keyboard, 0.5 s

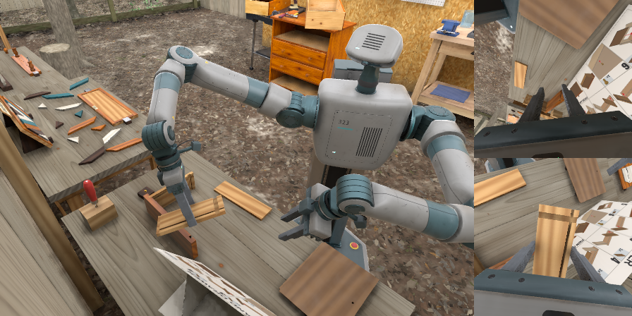R -139 694 614, 27 94 -20, 17 -25 -95, 89. L 134 679 545, -45 83 32, -20 26 -95, 46. Base. Camera 911, 0 62 79, 100 0 0

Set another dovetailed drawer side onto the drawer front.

R> d123 r41 s6 k17 q27 l1 x10 L> a35 r55 s17 i28 q29 l5
